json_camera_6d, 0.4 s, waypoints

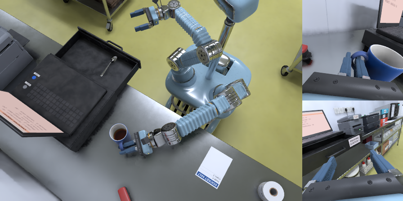R -88 -426 1231, -95 30 1, -27 -87 41, 94. L -123 213 978, -93 34 17, -25 -88 40, 14. Camera 1037, -4 -40 -92
{"right": {"position": [-0.088, -0.426, 1.231], "rotation": [-0.136, -0.388, -0.912, -0.270, -0.871, 0.411], "gripper": 0.094}, "left": {"position": [-0.123, 0.213, 0.978], "rotation": [-0.283, -0.330, -0.901, -0.248, -0.882, 0.401], "gripper": 0.014}}

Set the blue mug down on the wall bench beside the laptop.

{"right": {"position": [-0.088, -0.426, 1.230], "rotation": [-0.134, -0.389, -0.911, -0.270, -0.871, 0.411], "gripper": 0.094}, "left": {"position": [-0.126, 0.215, 0.984], "rotation": [-0.276, -0.320, -0.906, -0.260, -0.883, 0.391], "gripper": 0.025}}
